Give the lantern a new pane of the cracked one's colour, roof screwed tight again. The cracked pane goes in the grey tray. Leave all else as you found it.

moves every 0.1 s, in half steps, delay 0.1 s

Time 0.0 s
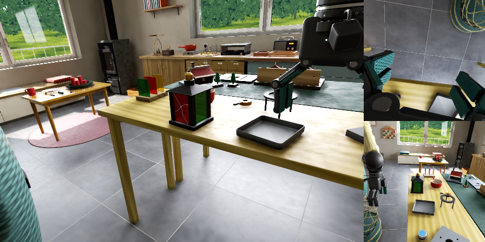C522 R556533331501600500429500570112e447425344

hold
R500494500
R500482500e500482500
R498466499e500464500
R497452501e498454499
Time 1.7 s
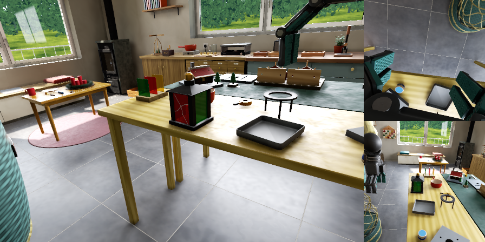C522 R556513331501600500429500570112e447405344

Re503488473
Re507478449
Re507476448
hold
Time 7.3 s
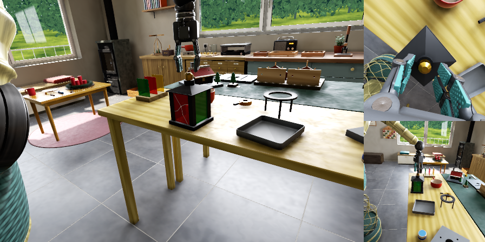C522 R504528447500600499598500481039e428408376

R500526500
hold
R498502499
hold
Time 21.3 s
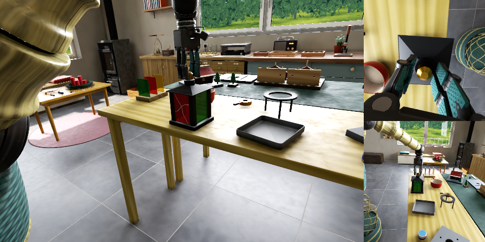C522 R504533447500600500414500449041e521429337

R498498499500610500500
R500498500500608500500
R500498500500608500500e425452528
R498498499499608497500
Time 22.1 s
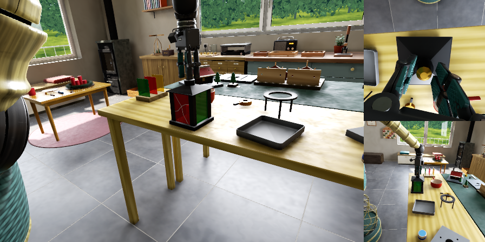C522 R504532447500600500463500593041e483407349

R498500499498608499500
R500500500500608500500e411486544
R500500500500608500500
R499498497500608500500
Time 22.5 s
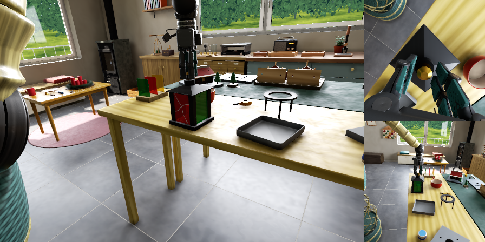C522 R504532447500600500533500594041e469404356

R498498499499606497500e411500550
R498500499499608497500
R500500500498608499500
R500500500500604500500
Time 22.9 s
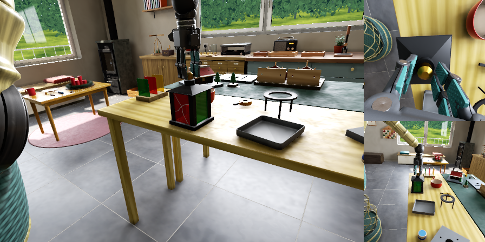C522 R504532446500600500591500541041e449404366

R499500502501588498500e433518541
R500500500498566499500
R501500498500536500500
hold
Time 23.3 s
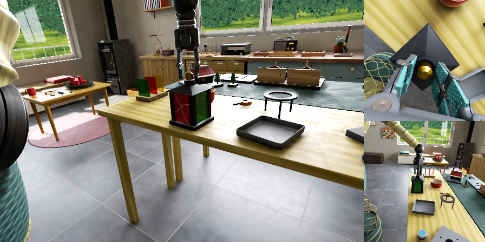C522 R504532447500600500599500484041e434408376

R498498499500500500500
hold
R500500500
R500500500500500500460
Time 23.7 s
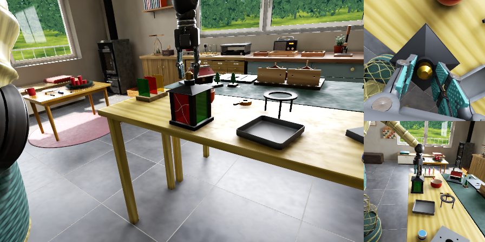C522 R504532447500600500598500482041e433408376

hold
hold
hold
R500500500500492500500
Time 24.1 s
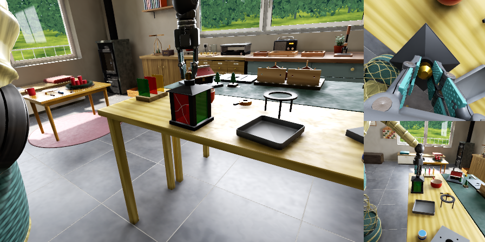C522 R504532447500600500598500482025e433408376

R499500502500470500500
R499502502500444500500
R499502502500416500500
R499502502500398500500e582482450
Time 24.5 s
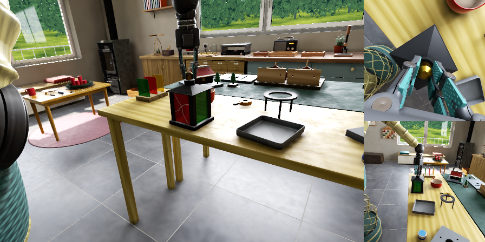C522 R504532447500600500598500521025e441406371

R499502504502392501500
R497502503501390503500
R497502503501390503500
R497502503501390503500e600504447
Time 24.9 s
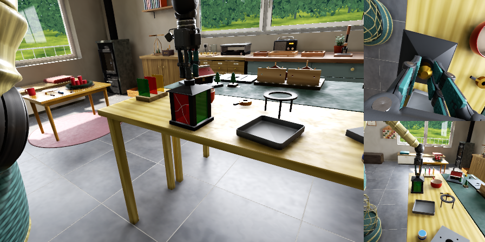C522 R504532447501600499561500579025e455404363

R497502503501390503500
R497502501501390503500
R495502503501390503500e602522454
R497502501499390502500
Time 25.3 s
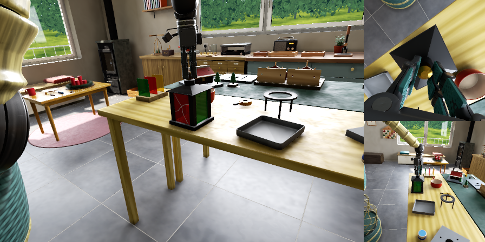C522 R504532447501600500475500597025e479406351

R498502499499390504500
R498502499499390504500e600542460
R498502499499390502500
R498502499501390503500e589550467
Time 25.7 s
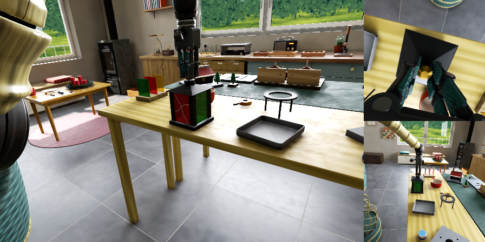C522 R504532447500600500418500557025e494411345

R498502499499390502500
R498502499499392502500e580554474
R500502500499390502500
R500502500499390502500e572558480
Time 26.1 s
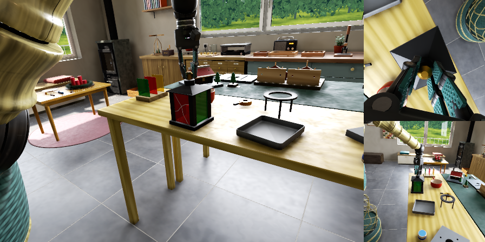C522 R504532447501600500402501479025e511421339

R500502500499392502500
R502502501499392502500
R502502501499390502500e554558489
R502502501499390502500
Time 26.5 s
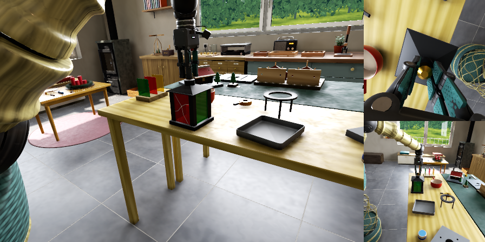C522 R504532447500600500447500415025e524432336

R502500501499390502500e545554492
R502500501500392500500
R502498501500390500500e535546495
R502498501500394500500
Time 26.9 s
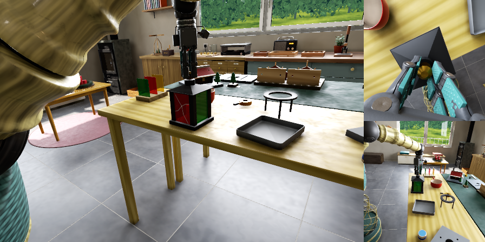C522 R504532447500600500536500407025e535446334

R500496500500412500500
R497494501498432499500e516524501
R495494503498462499500
hold
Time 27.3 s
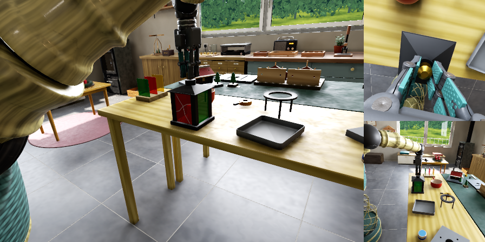C522 R505532447500600500575500434025e539451333

R496496501500498500500
hold
hold
R497496501500500500515
hold
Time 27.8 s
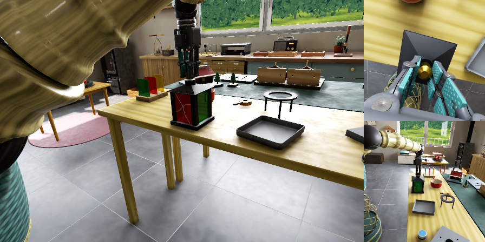C522 R505532447500600500577500436025e539451333

hold
R498498499
R500500500500508500500
R500500500500530500500
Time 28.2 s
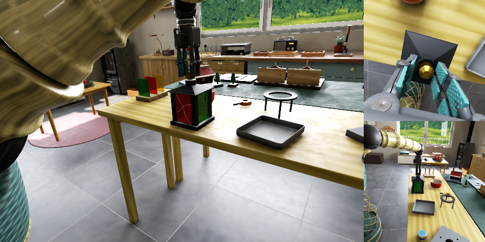C522 R504531447500600500577500436040e539451333

R498500499500554500500
R498498499500578500500
R498498499500596500500e476468502
R500500500500604500500
